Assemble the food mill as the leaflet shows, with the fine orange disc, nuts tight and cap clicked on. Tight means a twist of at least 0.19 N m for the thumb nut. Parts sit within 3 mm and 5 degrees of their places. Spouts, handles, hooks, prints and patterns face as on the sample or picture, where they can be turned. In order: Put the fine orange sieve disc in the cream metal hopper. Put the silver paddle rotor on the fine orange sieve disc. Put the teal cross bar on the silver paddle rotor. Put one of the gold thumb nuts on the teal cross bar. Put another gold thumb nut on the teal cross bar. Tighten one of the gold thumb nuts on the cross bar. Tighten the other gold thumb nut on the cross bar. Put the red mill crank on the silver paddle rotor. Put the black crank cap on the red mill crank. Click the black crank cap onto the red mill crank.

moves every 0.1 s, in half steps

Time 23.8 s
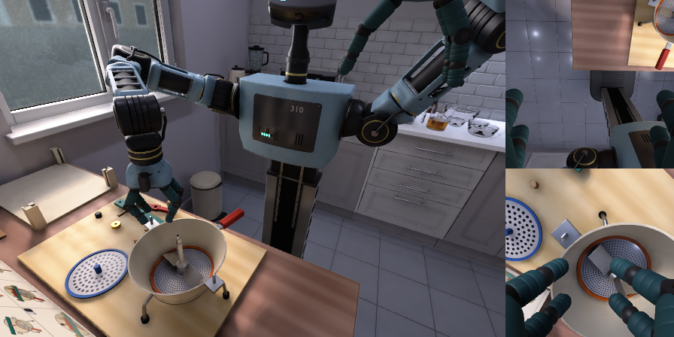C530 R452593352500600499598500519035t519474631i519526631m481526631r481474631e421529422 L553512336500600500411500545112t519566631i519434631m481434631r481566631e610493371

R406556634502430501500e443550642
R410564631502432501500e456558642
R411570629502434501500e471566640
R412576628502434501500
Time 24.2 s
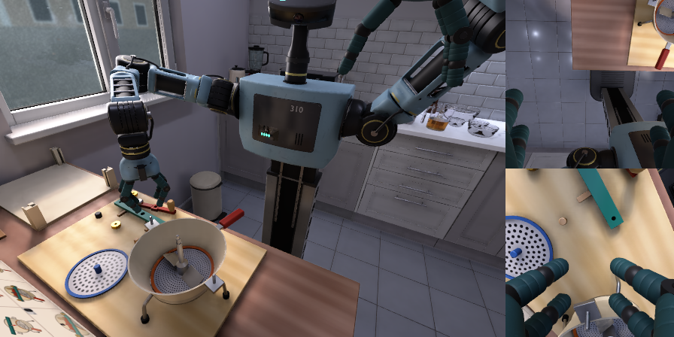C530 R437602372500600499585501553035t519474631i519526631m481526631r481474631e413537445 L553512336500600500411500545112t519566631i519434631m481434631r481566631e610493371

R413582624502434501500
R418590620502438501500
R424598612502442501500
R438598594502452501500
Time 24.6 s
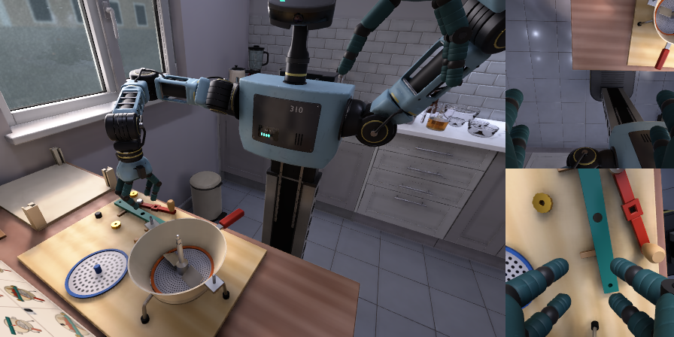C530 R424615391501600499563500578035t519474631i519526631m481526631r481474631e413550466 L552512337500600500411500545112t519566631i519434631m481434631r481566631e610493371

R455590569502466501500
R474570543501480503500
R488542523501490503500
hold
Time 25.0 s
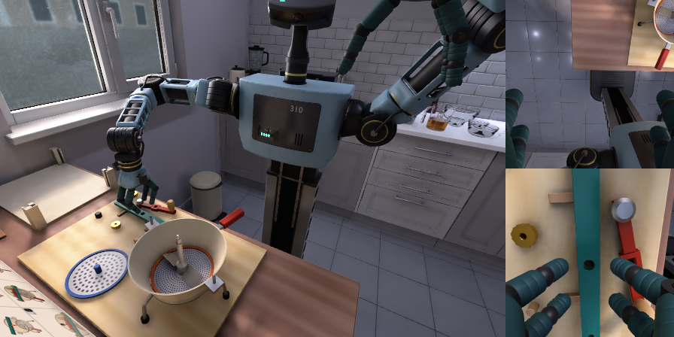C530 R418627399501600499550500587035t519474631i519526631m481526631r481474631e416554474 L552512336500600500411500545112t519566631i519434631m481434631r481566631e610493371

R500506504
hold
hold
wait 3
R503498499
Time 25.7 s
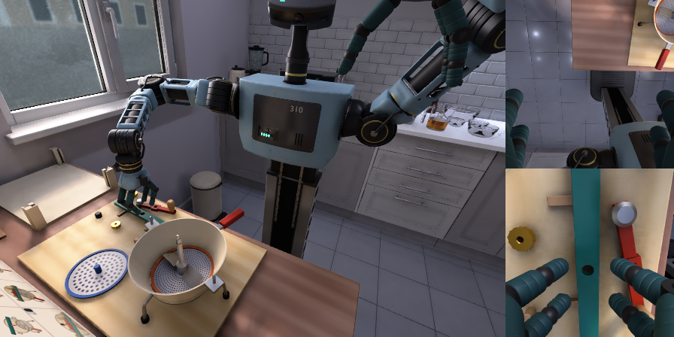C530 R418628400500600500549500587035t519474631i519526631m481526631r481474631e416555474 L552512336500600500411500545112t519566631i519434631m481434631r481566631e610493371

hold
hold
R504498500
hold
hold
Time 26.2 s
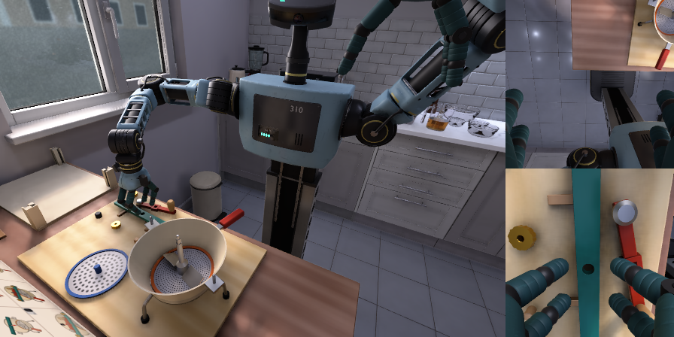C530 R418628399500600500550500587035t519474631i519526631m481526631r481474631e416555474 L552512336500600500411500545112t519566631i519434631m481434631r481566631e610493371

hold
R500520500
R498538499
R498550499
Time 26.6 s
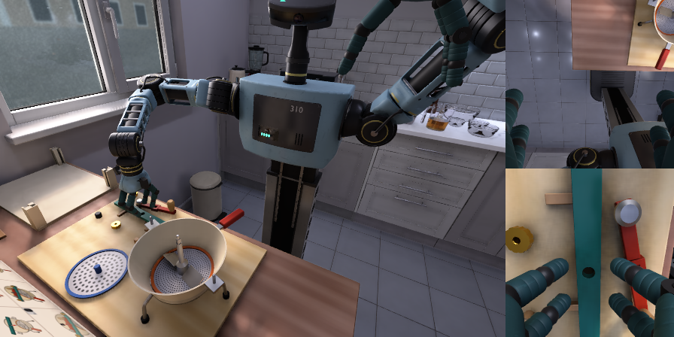C530 R418631399500600500549500587035t519474631i519526631m481526631r481474631e415554473 L552512336500600500411500545112t519566631i519434631m481434631r481566631e610493371

R498548499t500505500i500495500m500495500r500505500
R500536500500500500500
Rt500505500i500495500m500495500r500505500
Rt500505500i500495500m500495500r500505500
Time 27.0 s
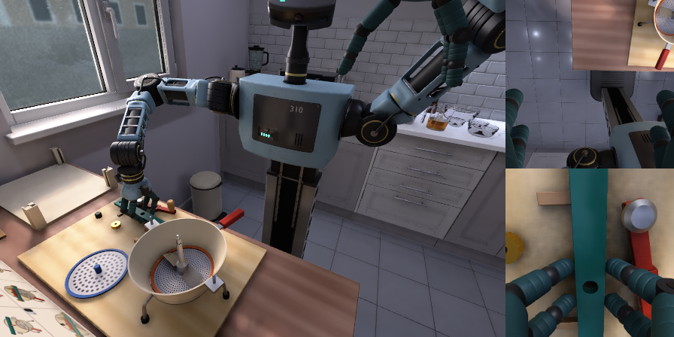C530 R417637399500600500550500587025t519479631i519521631m481521631r481479631e414554470 L552512336500600500411500545112t519566631i519434631m481434631r481566631e610493371

Rt500507498i500489497m500488497r500512497
Rt500516493i500475489m500475489r500525489
R502496501t500522489i500467482m500467482r500533482
R502476501t500518492i500472486m500472486r500528486
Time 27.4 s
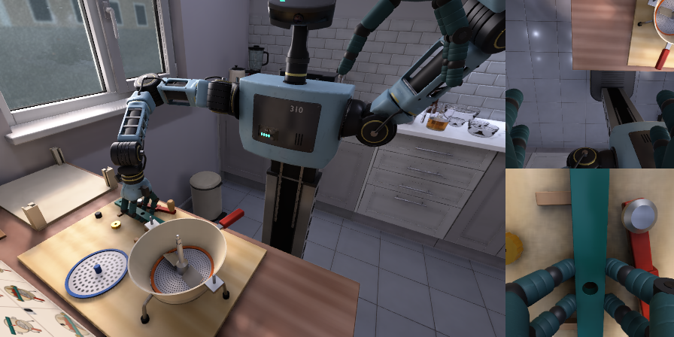C530 R417637399500600500550500587020t519483630i519518631m481518631r481482630e414554470 L552512336500600500411500545112t519566631i519434631m481434631r481566631e610493371

R504448500t500516493i500474487m500474487r500526487
R511410492t500515494i500474488r500525488
R520378479500502500500m500474488
R534362459
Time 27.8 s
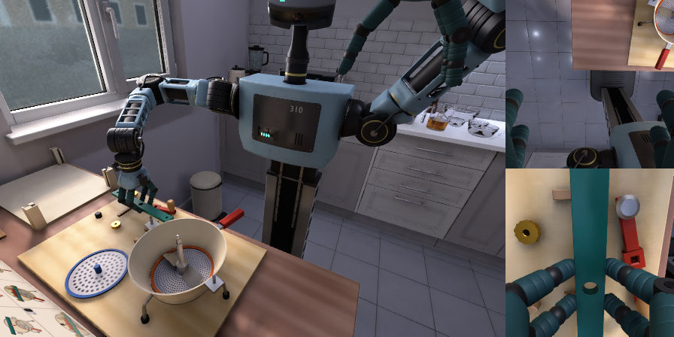C530 R419624397500600499550501587020t519482630i519518631m481518631r481482630e415554473 L552512337500600500411500545112t519566631i519434631m481434631r481566631e610493371

R552358439500506500500
R568368420502508501500e478456412
R581380404502508501500e481448384
R593398393501510498500e487446367
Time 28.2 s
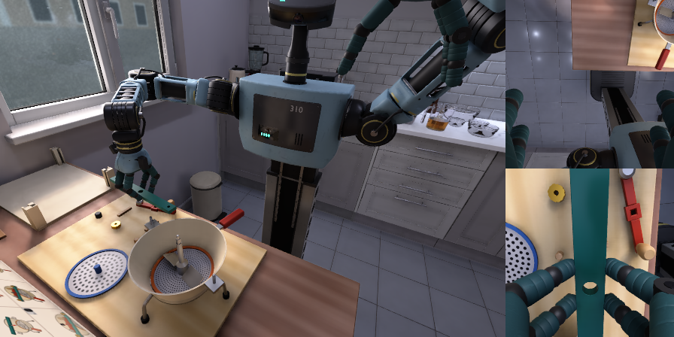C530 R428604385499600500553500585020t519482630i519518631m481518631r481482630e412548462 L552512336500600500411500545112t519566631i519434631m481434631r481566631e610493371

R600412385501510498500e499438358
R605426379499510497500
R607438375498512499500
R612452371498512499500
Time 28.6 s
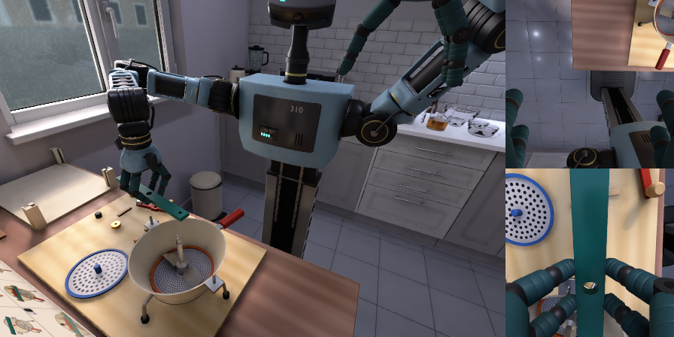C530 R444592366500600501558500581020t519482630i519518631m481518631r481482630e413539439 L552512336500600500411500545112t519566631i519434631m481434631r481566631e610493371

R613464369498512499500
R613480369498512499500
R607494375498512499500
R589510397e573492389
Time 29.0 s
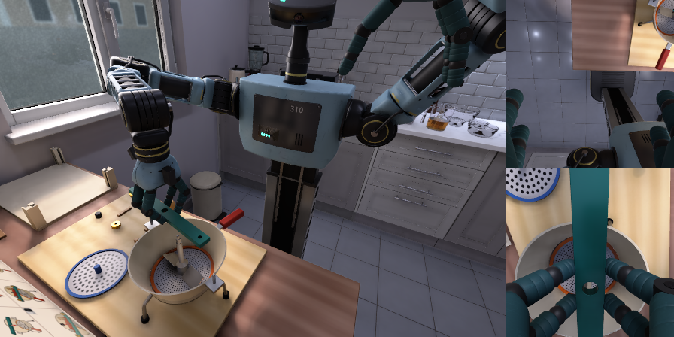C530 R460589346500600501563499578020t519482630i519518631m481518631r481482630e423534416 L553512336500600500411500545112t519566631i519434631m481434631r481566631e610493371

R568522425498508499500
R541520456
hold
hold
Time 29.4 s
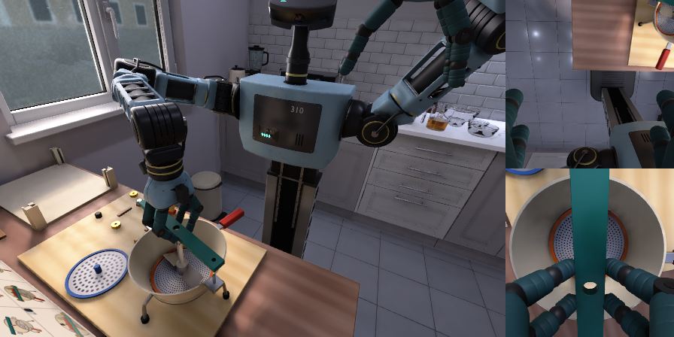C530 R467592338500600501565499576020t519482630i519518631m481518631r481482630e430534406 L553512336500600500411500545112t519566631i519434631m481434631r481566631e610493371

hold
R499500502497500501500
hold
R501500503
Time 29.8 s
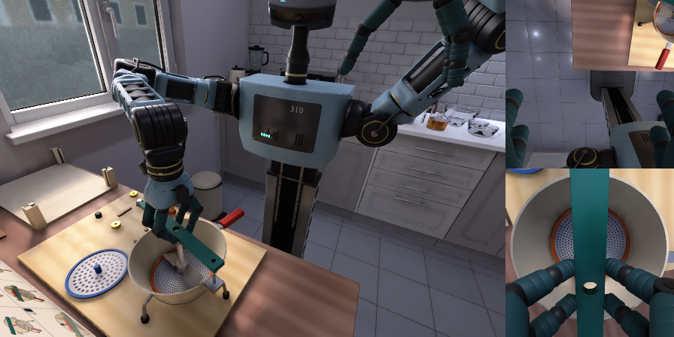C530 R467592338500600500565500576020t519482630i519518631m481518631r481482630e430534405 L553512336500600500411500545112t519566631i519434631m481434631r481566631e610494371

Rt500514495r500524489
R501502503
R499512502
R499524502500502500500
R501532503
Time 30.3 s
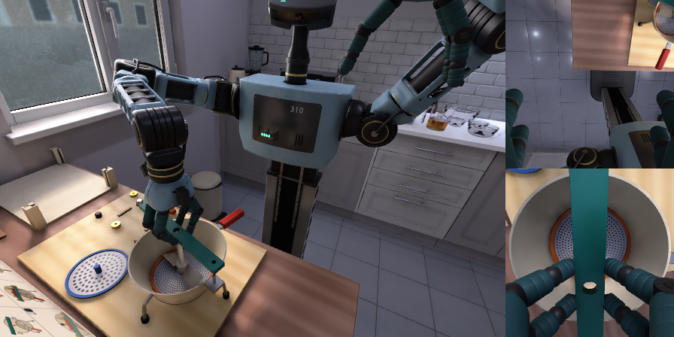C530 R467594338500600500565500576020t519482630i519518631m481518631r481482631e430534405 L553512336500600500411500545112t519566631i519434631m481434631r481566631e610494371

R501536503i500476488m500475488
R501530503
R501524503t500514495i500476489r500523489
R501518503
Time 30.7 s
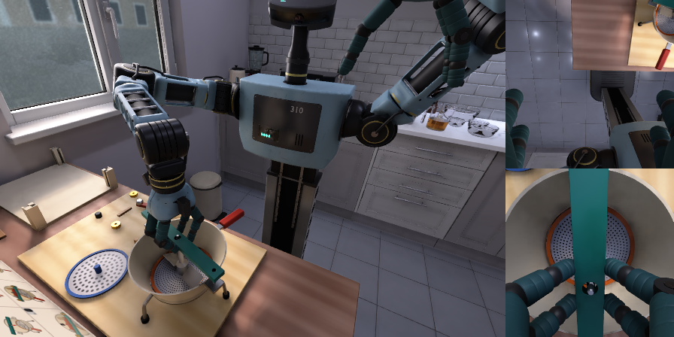C530 R467599338500600500566500575020t519482630i519518630m481518631r481482631e430537405 L553512336500600500411500545112t519566631i519434631m481434631r481566631e610494371

R499512502
R499508502
hold
hold
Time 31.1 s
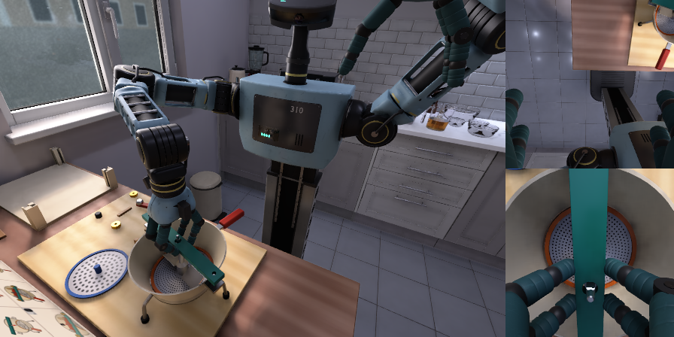C530 R467601338500600500566500575020t519482630i519518630m481518631r481482631e430537405 L553512336500600500411500545112t519566631i519434631m481434631r481566631e610494371

hold
hold
R501498503
hold
R500498504
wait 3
R501506503
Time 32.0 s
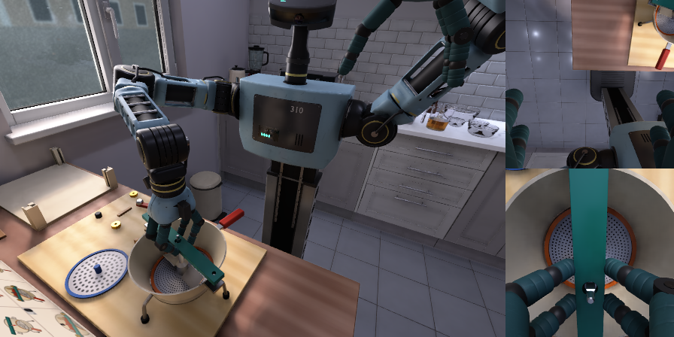C530 R467601338500600500566500575020t519482630i519518630m481518631r481482631e430537405 L553512336500600500411500545112t519566631i519434631m481434631r481566631e610494371

R501516503
R501524503
R501526503t500511496i500481492m500481492r500518492
R501520503t500504499i500493498m500493498r500506498
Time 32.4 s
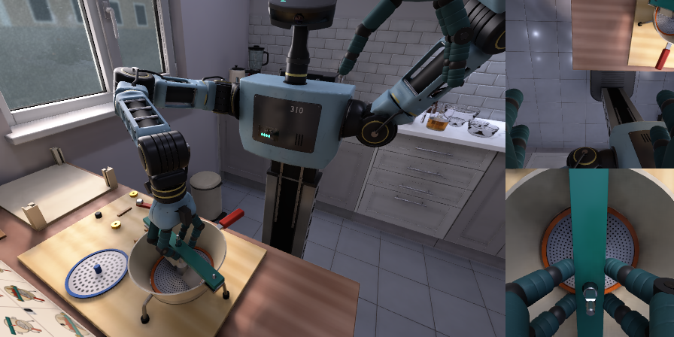C530 R467605338500600500566500575020t519482630i519518630m481518631r481482631e429539405 L553512336500600500411500545112t519566631i519434631m481434631r481566631e610494371

R501512503t500499500i500501500m500501500r500499500
Rt500497500i500503500m500503500r500497500
R499494502t500495500i500505500m500505500r500496500
R498478504t500494500i500506500m500506500r500494500
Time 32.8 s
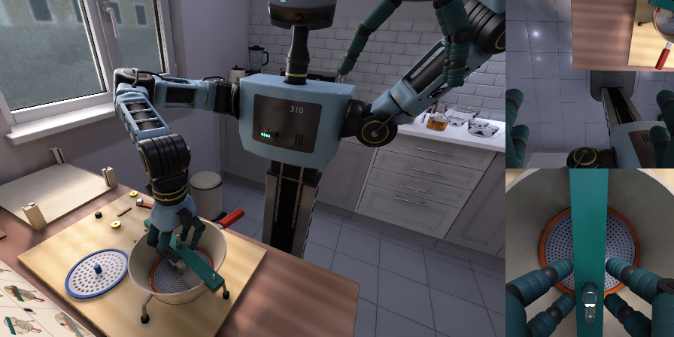C530 R467605338500600500566500575029t519477630i519522631m481522631r481478631e429539404 L553512336500600500411500545112t519566631i519434631m481434631r481566631e610493371

R497458505500498500500t500496500i500504500r500496500
R487442520500492500500m500502500
R474434543500486500500
R451444574500474500500
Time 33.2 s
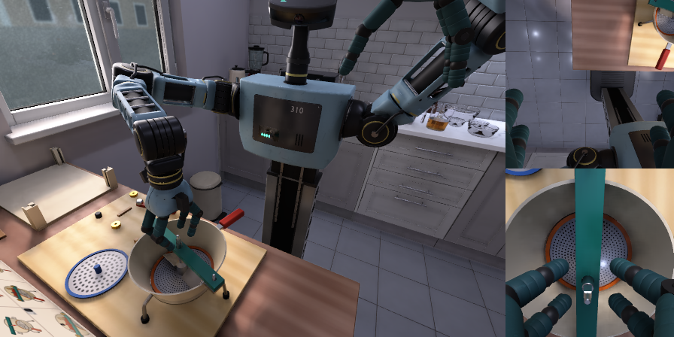C530 R465597341500600500562500578035t519474630i519525631m481525631r481475631e428537407 L553512336500600500411500545112t519566631i519434631m481434631r481566631e610494371

R430460601500464500500
R415484621500458500500
R411502629503454499500
R409516633503452499500e445528641
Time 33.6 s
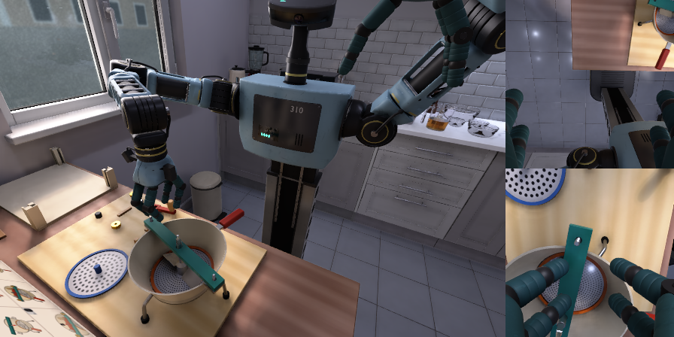C530 R452594359500600499544501590035t519474630i519525631m481525631r481475631e418537425 L553512336500600500411500545112t519566631i519434631m481434631r481566631e610494371

R412526632503452499500t500500501e458532647
R412534632502452501500
R413540630502452501500
R413544630502452501500
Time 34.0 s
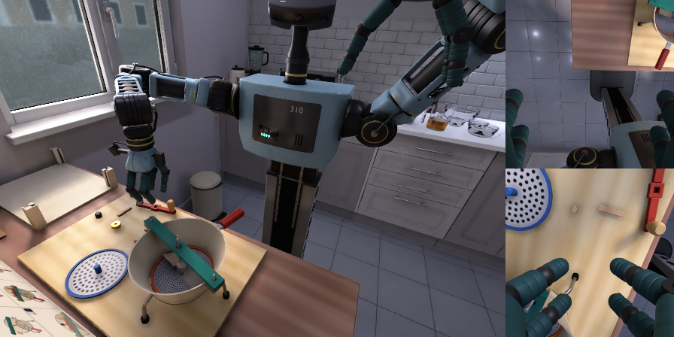C530 R438599379500600499520501598035t519474631i519525631m481525631r481475631e412543448 L553512336500600500411500545112t519566631i519434631m481434631r481566631e610494371

R413548629502454501500
R415552630502454501500
R416554628502454501500
R416558628502454501500
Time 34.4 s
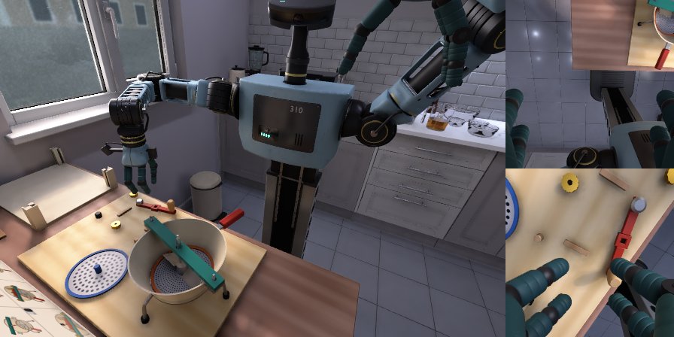C530 R424607398501600499495501600035t519474631i519525631m481525631r481475631e415552472 L552512336500600500411500545112t519566631i519434631m481434631r481566631e610494371

R417562626502454501500
R418566624502456501500e568538609
R419570622501456503500e570534595
R423576615501458503500e565526579
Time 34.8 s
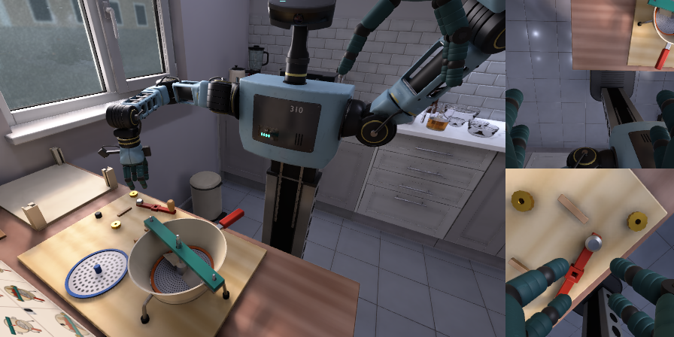C530 R411617416501600499472501596035t519474631i519525631m481525631r481475631e425558490 L552512337500600500411500545112t519566631i519434631m481434631r481566631e610494371

R430578606501462503500e556520561
R445574584502470501500
R463564562502478501500
R479544536
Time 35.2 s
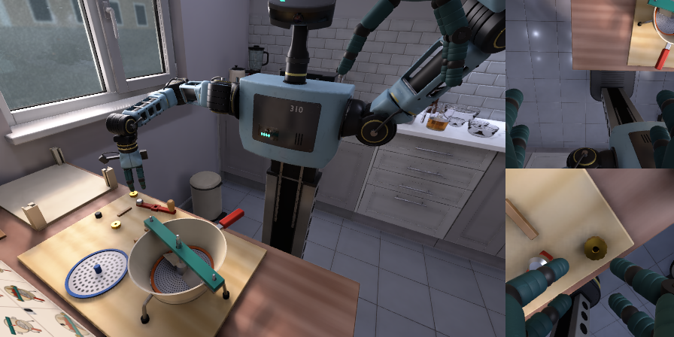C530 R403628429501600499457501590035t519474631i519525631m481525631r481475631e432561498 L552512337500600500411500545112t519566631i519434631m481434631r481566631e610493371

R493524519501494503500
hold
hold
hold
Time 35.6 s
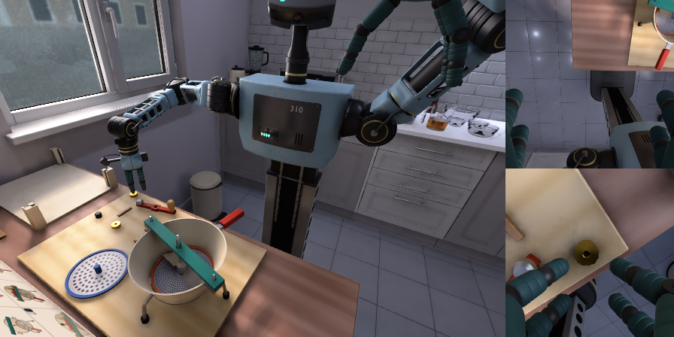C530 R402631430500600500456500590035t519474631i519525631m481525631r481475631e433561499 L552512336500600500411500545112t519566631i519434631m481434631r481566631e610493371

R502498501
hold
hold
R503498499
hold
R503498499
R503498499
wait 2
R502514496500506500500
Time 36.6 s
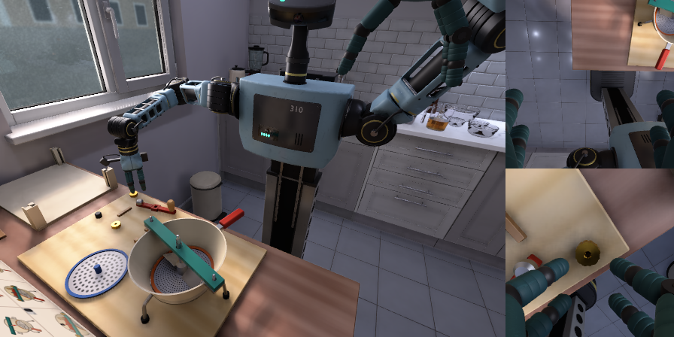C530 R402630430500600500456500590035t519474631i519525631m481525631r481475631e433561499 L552512336500600500411500545112t519566631i519434631m481434631r481566631e610493371

R503530495500510500500
R503540495
R504540497t500506500i500496500m500495500r500504500
R503530499
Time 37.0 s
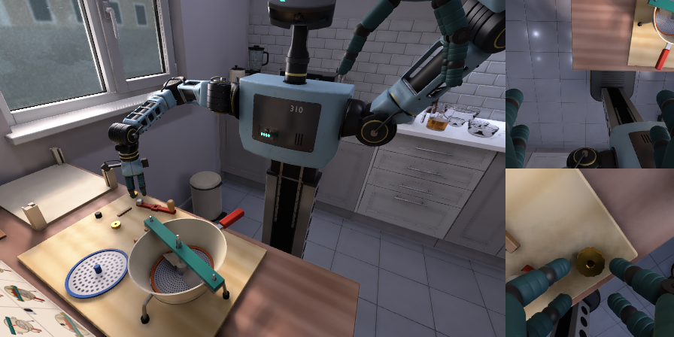C530 R402636429501600500460500591030t519477631i519524631m481523631r481476631e431560497 L552512336500600500411500545112t519566631i519434631m481434631r481566631e610493371

R502518501t500506499i500496500m500495500r500504500
Ri500496500m500496500r500504500
Ri500499500m500499500r500501500
Rt500509497i500487496m500487495r500513496
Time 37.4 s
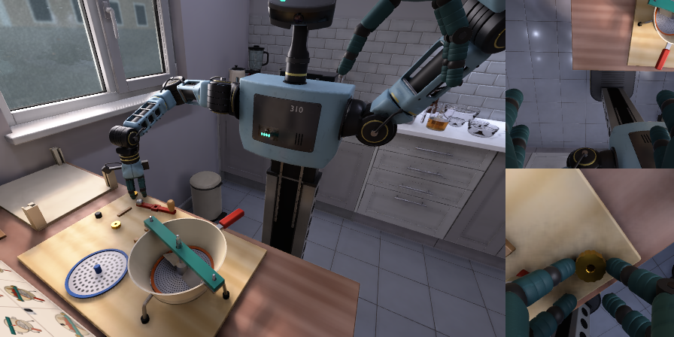C530 R402638429500600500460500591024t519481631i519521631m481519631r481480631e430560496 L552512336500600500411500545112t519566631i519434631m481434631r481566631e610493371

R504496502t500517493i500475489m500476489r500524489
R505476498t500520491i500470485m500472485r500528486e506506505
R511452492t500517493i500473488m500484492r500516492e508508506
R528424467t500515495i500476490m500491496r500509496e497504496
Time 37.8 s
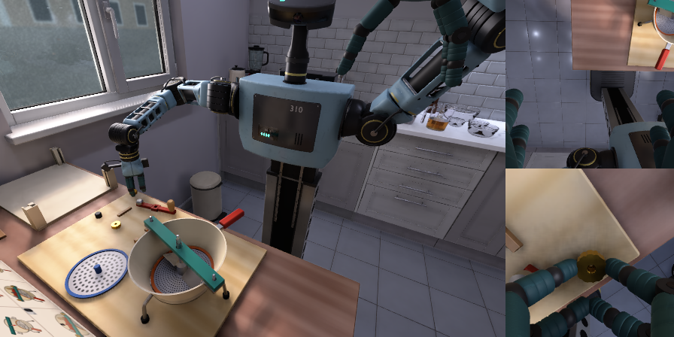C530 R403634428500600500460500591020t519483629i519520630m481505625r481494626e431560497 L552512336500600500411500545112t519566631i519434631m481434631r481566631e610493371

R550408442500498500500t500513496i500479492m500494498r500506498e482498482
R572402418500496500500t500511497i500481493m500496499r500504499e464492461
R587406401t500510497i500483494m500498499r500502499e447484437
R597414390500494500500t500508498i500487496m500501501r500499501
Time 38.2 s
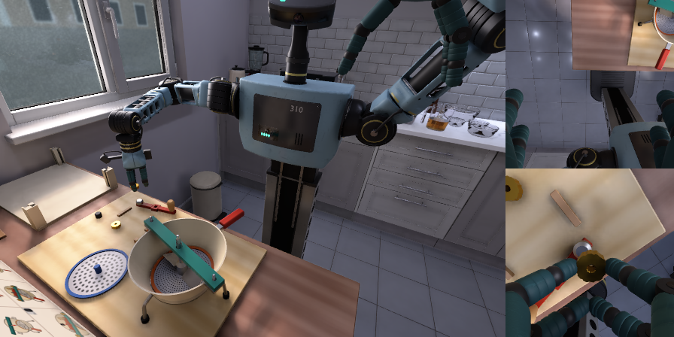C530 R413620416500600500458500591021t519483630i519520630m481506626r481493627e427560493 L552512336500600500411500545112t519566631i519434631m481434631r481566631e610493371

R603420384t500506498i500490497m500503501r500497501
R605426379500494500500t500505499i500492498m500505502r500495502
R608430378t500503499i500494498m500506502r500494502
R609436376501494498500i500495499m500506502r500494502
